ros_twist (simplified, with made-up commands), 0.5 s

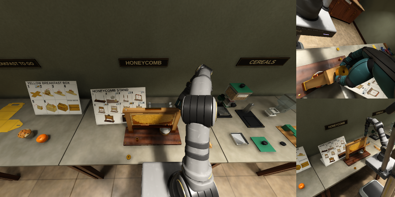R 429 -36 314, 0 1 -100, -51 86 0, 22, tips 13 21 105, 20 55 105, 5 55 105. Base. Head 0 45. Camera 21 159 784, 71 0 -71, 0 -100 0

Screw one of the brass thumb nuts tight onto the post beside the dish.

twist: {linear: {x: -0.004, y: 0.002, z: -0.018}, angular: {x: 0.00, y: -0.05, z: 0.00}}
gripper: {position: 0.007}
thumb: {thumb_x: 0.000, thumb_y: -0.006, thumb_z: 0.001}
index: {index_x: 0.000, index_y: 0.004, index_z: 0.000}
middle: {middle_x: 0.000, middle_y: 0.003, middle_z: 0.002}
cmd_vel: {linear: {x: 0.000, y: 0.000}, angular: {z: 0.000}}
head: {pan: 0.00, tilt: 0.00}
